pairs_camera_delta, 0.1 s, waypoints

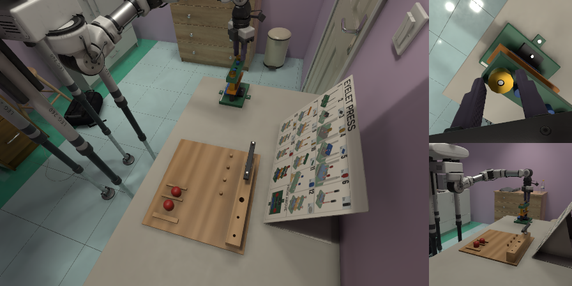R 107 -376 846, 6 59 81, 54 66 -52, 37. Base. Camera 639, -5 -59 -81

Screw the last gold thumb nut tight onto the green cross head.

position x=+0 y=+0 z=+0 rotation rx=-2.9 ry=-31.5 rz=-43.5 | base forward=+0 left=+0 turn_left=+0.0
